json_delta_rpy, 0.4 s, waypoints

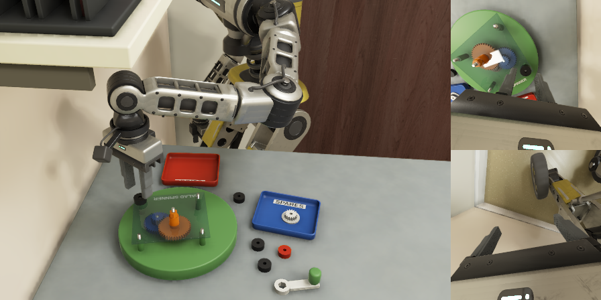R 42 -272 459, 0 0 -100, 0 100 0, 110. L 486 424 939, 0 0 -100, 42 -91 0, 38. Base. Camera 660 1136 1532, -37 -73 -58, -89 45 0

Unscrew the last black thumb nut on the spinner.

{"right": {"position": {"x": 0.3, "y": -0.2, "z": 0.0}}, "left": {"position": {"x": 0.4, "y": 0.7, "z": -23.1}}}
